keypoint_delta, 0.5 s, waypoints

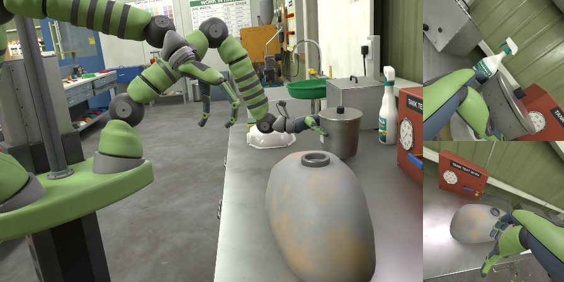R -15 203 880, 4 100 2, 84 -2 -55, 65, tips 15 1 145, 23 81 144, 6 81 144. L 383 353 1208, 58 14 -81, -81 0 -58, 118, tips 13 22 143, 23 -114 142, 5 -114 143. Camera 1331, -3 28 96, 99 11 0

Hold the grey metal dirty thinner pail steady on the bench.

R559498625496501494518497517t500500500i500500500m500500500 L391498514475500505473498462t504484504i499528504m501519501
